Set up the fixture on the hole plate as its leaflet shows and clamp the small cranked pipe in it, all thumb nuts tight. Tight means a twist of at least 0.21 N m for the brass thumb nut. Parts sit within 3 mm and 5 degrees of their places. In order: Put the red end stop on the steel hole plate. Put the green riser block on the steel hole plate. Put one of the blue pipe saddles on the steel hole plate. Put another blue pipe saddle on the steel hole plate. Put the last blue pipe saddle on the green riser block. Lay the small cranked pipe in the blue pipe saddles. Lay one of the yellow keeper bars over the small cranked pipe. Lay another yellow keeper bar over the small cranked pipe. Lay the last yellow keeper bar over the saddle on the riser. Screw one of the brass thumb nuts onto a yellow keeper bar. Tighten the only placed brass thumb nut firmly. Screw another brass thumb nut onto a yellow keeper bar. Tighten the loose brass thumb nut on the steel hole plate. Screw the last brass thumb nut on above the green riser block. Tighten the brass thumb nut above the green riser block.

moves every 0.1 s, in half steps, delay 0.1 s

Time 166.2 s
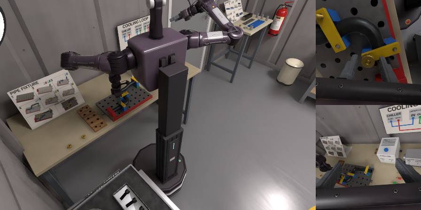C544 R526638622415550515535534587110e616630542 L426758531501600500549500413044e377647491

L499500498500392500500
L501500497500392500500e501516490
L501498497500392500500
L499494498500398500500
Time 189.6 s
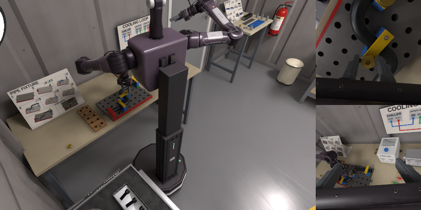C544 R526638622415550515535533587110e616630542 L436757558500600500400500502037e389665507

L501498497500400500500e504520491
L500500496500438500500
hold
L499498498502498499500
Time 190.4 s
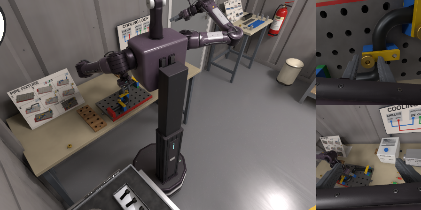C544 R526638622415550515535534587110e616631542 L436757557500600500416500446037e389667505

hold
hold
hold
hold
L501500497500546500500
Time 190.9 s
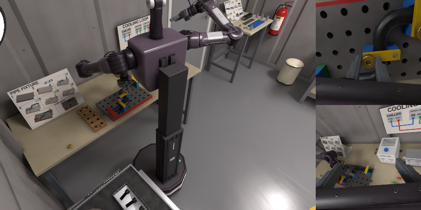C544 R526638622415550515535534587110e616631542 L436757557500600500416500446027e389667505

L501500497500592500500
L501500497500608500500e497474518
L501500497500608500500
L501500497500606500500
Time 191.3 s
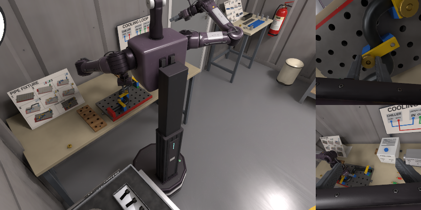C544 R526638622415550515535533587110e616631542 L436757557500600500400500500027e388664507

L501500497500608500500
L501500497500608500500e500472519
L501500497501608502500
L501500497501608502500
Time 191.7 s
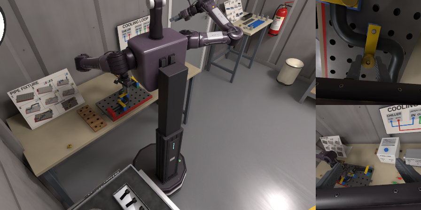C544 R526638622415550515535533587110e616630542 L436757557500600500440500580027e388657511

L501500497500608500500e503472519
L501500497500608500500
L501500497500608500500
L501500497500608500500e506468520
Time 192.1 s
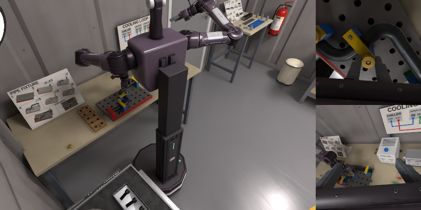C544 R526638622415550515535533587110e616631542 L436757558500600500519500598027e389651515

L501500497502608499500
L501500497502608499500
L501500497500608500500
L501500497500608500500
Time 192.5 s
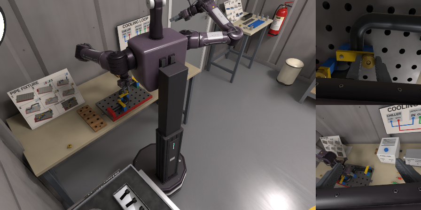C544 R526638622415550515535534587110e616631542 L436757558500600500586500551027e391644519

L501500497502608499500e506484510
L501500497500608500500e502498503
L501500497500608500500e502498503
L501500497502606499500e500500500
